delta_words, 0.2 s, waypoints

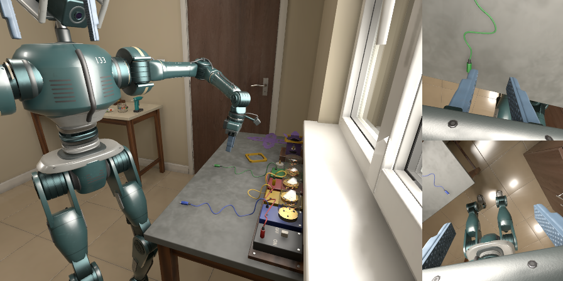R -268 -36 442, 0 100 0, -68 0 -73, 110. L 77 376 900, -18 98 4, -29 -1 -96, 41. Base. Camera 508, 0 36 93, 100 1 0

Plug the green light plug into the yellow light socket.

R right 0 L left 13 down 9 away 21 tipaway 3 ccw 1 tipleft 9
